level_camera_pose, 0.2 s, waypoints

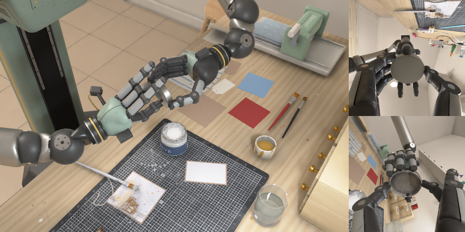R -36 574 597, 84 -16 53, -1 -96 -27, 63, tips 0 -44 145, 23 87 141, 0 37 145, -23 87 141. L -24 575 608, -80 17 -58, 60 10 -80, 64, tips 0 43 145, 23 -31 146, 0 -39 146, -23 -33 146. Camera 772, 0 74 68, 100 0 0
R491643399584484553499404473063t500500500i500500500m500500500r500500500 L494644402420517442560510420064t500500500i500500500m500500500r500500500

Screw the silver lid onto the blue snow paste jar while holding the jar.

R491644399584484553499404473059t500499500i500501499m500500501r500501499 L494644402420516442560510420049t500467492i500519495m500519497r500519496
